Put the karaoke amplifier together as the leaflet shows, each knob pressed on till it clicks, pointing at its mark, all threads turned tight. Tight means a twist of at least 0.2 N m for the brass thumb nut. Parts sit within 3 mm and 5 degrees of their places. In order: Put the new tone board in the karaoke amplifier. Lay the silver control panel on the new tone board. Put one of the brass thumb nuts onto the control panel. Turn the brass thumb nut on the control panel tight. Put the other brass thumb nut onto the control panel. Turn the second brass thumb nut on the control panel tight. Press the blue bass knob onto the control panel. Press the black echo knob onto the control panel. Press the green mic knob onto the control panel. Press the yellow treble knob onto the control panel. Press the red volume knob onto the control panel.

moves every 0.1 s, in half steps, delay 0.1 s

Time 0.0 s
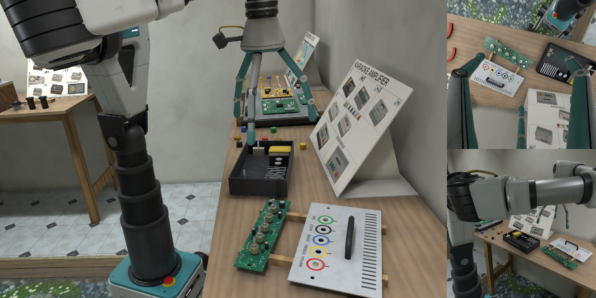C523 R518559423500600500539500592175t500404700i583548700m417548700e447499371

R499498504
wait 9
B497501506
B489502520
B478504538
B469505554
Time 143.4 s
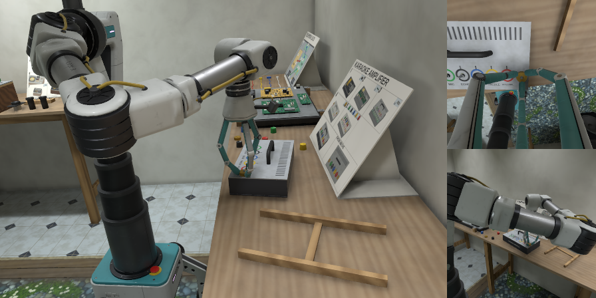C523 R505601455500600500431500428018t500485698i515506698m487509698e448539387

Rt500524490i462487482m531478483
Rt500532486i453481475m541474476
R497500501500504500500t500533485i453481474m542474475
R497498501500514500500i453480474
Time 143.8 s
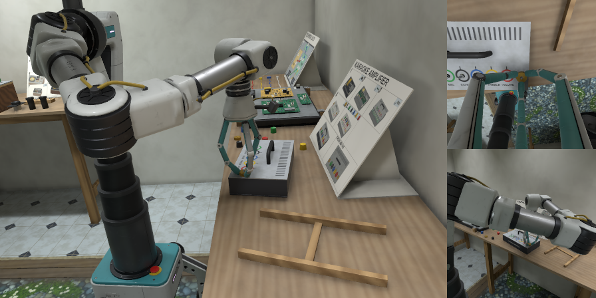C523 R505601455500600500431500428017t500485697i514507698m487507698e448539387

R496498500500534500500
R496498500500560500500
R496498500500582500500
R496498500500594500500i452482474m542473475
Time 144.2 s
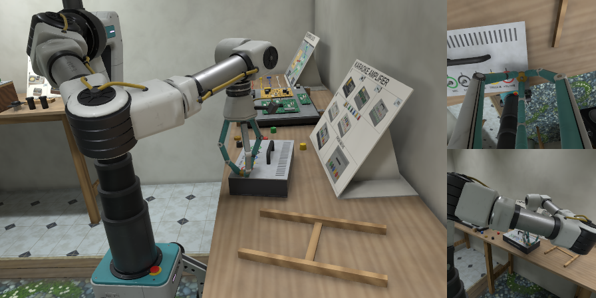C523 R505601455500600500420500439017t500486697i514506698m487508698e448540387

R496498500498590499500
R496498500498578499500i450485474m540472475
R496498500498558499500
R496498500500534500500
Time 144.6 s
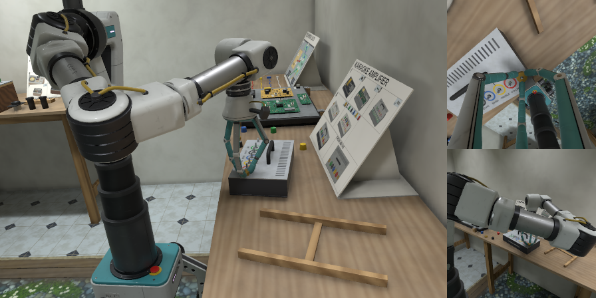C523 R505601455500600500401500485017t500486697i515505698m488509698e448541388

hold
Rt501532486i450486474m539471475
hold
Rt501531486i449487474m539470475
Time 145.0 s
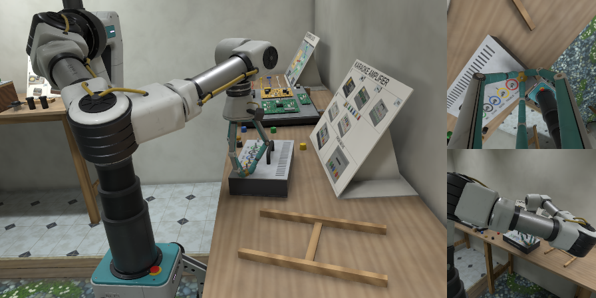C523 R505601455500600500400500499017t500486697i515505698m488509698e448542388

R496498500500506500500
R496498500500528500500
R496498500500550500500
R496498500500548500500
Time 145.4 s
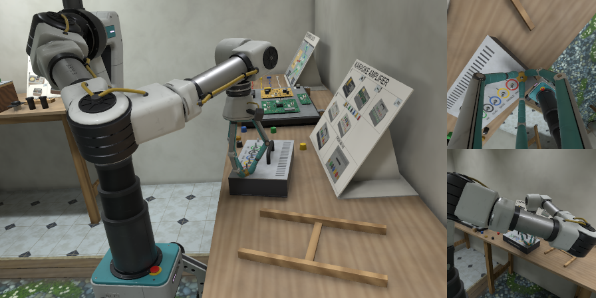C523 R505601455500600500400500503017t500486697i515506698m488508698e448542388

Rt501531486i449488473
hold
Rt501531486i448489473m539469474
hold
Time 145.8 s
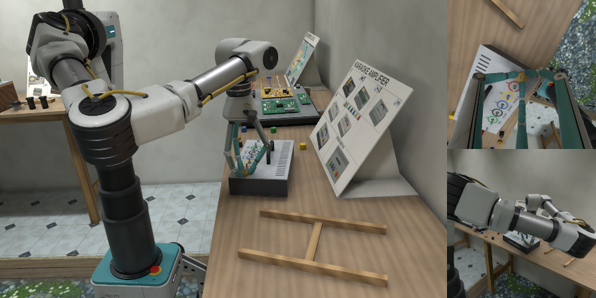C523 R505601455500600500403500523017t500486697i515506698m488509698e447543388

hold
R495498502498508499500
R495498502498512499500t501531487i447490473m539468475
hold
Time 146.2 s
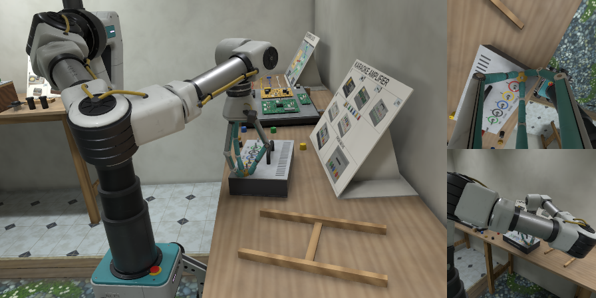C523 R505601455500600500403500523017t500486697i515506698m488509698e447543388

hold
hold
Rt501531487i446491473m538467475
hold
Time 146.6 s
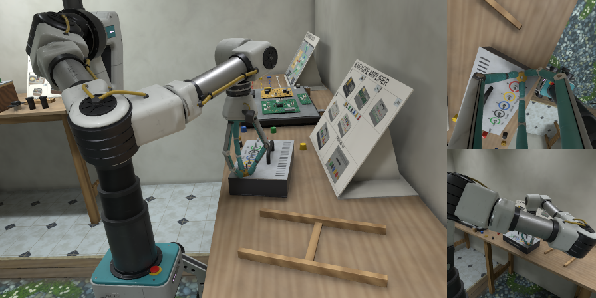C523 R505601455500600500404500527017t500486697i515506698m488509698e448543389

Rt501531487
Rt501517494i486487492m519484490
Rt500496502i536501516m492516506
Rt500494502i541504517m491518506
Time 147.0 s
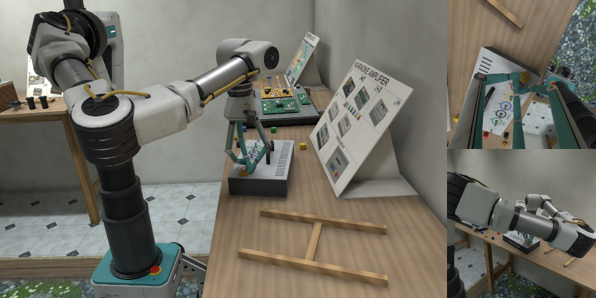C523 R506602455500600500404500528022t500490696i472507682m495488692e448543389

Rt500495501i527505509m491517505
Rt500497500i523507508m496513503
Rt500498500i520506507m499507501
Ri524507508m500504500
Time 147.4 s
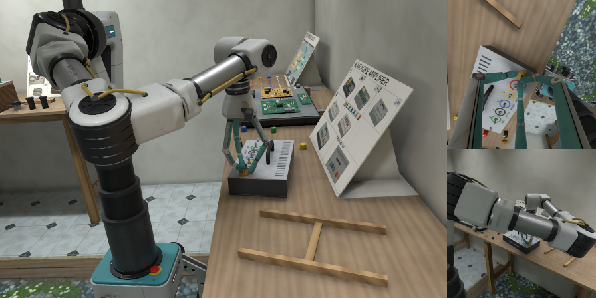C523 R505601455500600500404500528014t500483698i497505692m485506698e448543389

Ri528508509
Rt500501499i531509509
Ri533509509
R498508495i533507509
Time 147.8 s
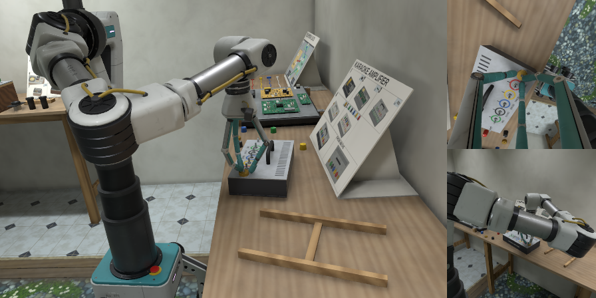C523 R505600455500600500404500528017t500482698i504507693m485510698e448543389

Ri534506509
R498498495i535506509
R498478495500498500500i535506508
R496454509500486500500i535507508e513474499
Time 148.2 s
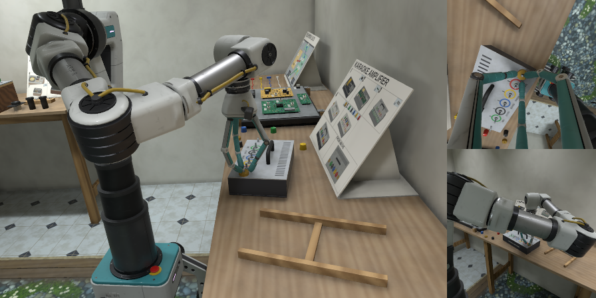C523 R505600456500600500404500528020t500483697i512507696m485510698e448543389

R496424539500466500500t500498501i502502500m498501500e538446506
R495424581500440500500t500496502i481498498m497501501e567432525
R497454621500420500500t500496502i478497497m497501501e586454550
R496492646500404500500t500497501i486499498m497500501e596484575
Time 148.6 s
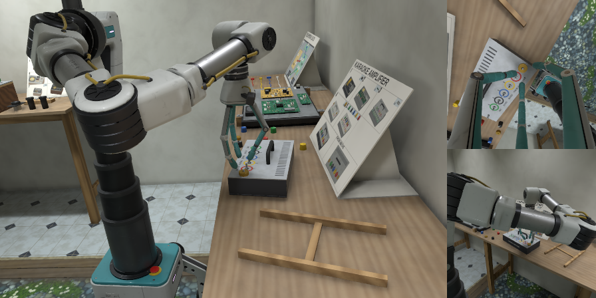C523 R504591459500600500401500513038t500481698i534513702m483511699e453536390

R496516657500392500500m498500500
R496524659500382500500
R496526659500374500500t500499500
R496526659500370500500
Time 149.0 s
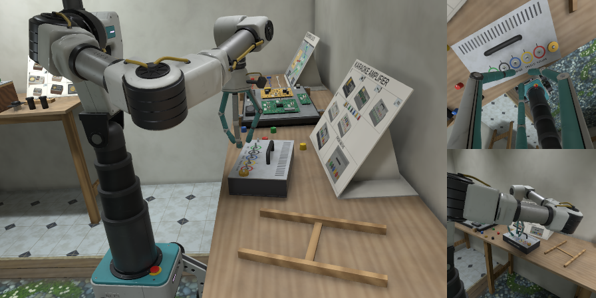C523 R504591484500600500410500456033t500478699i520512700m480511699e470535404

R496528657500368500500
R494528656502368501500
R494528656502370501500
R494528656502374501500
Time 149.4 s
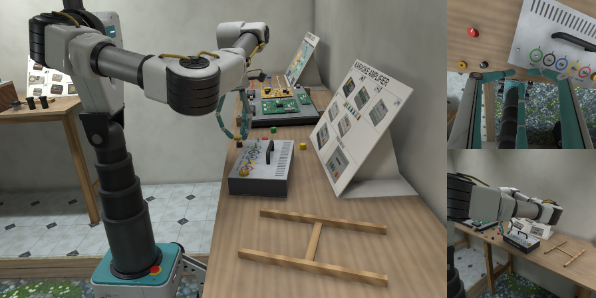C523 R504596510499600499465499406033t500477699i520512700m480511699e483536425

R496528659501380498500
R494528656501390498500
R495526654503402499500
R495528631502422501500
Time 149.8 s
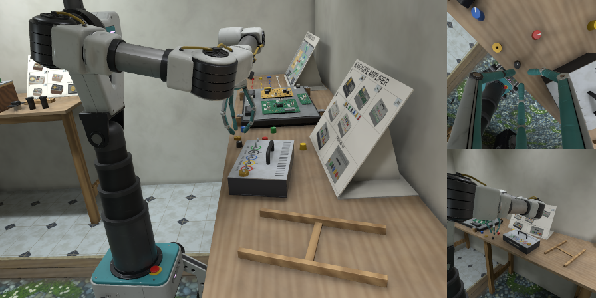C523 R503601535500600499533499406033t500477699i520512700m480511699e491535449

R497532599502444501500
R496534561501466498500
R497530531503482499500
R498520512
